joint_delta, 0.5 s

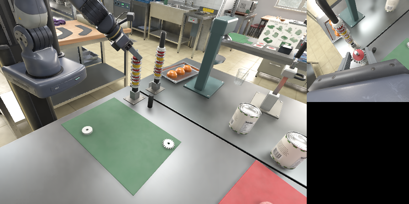R joints -6 16 107 57 37 93, 494 161 233, 43 56 -71, 79 -61 0, 44. Torso joints 495. Base. Camera 859 -420 512, -32 73 -61, 87 48 11

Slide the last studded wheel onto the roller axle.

R563463522487553473500 B500500500
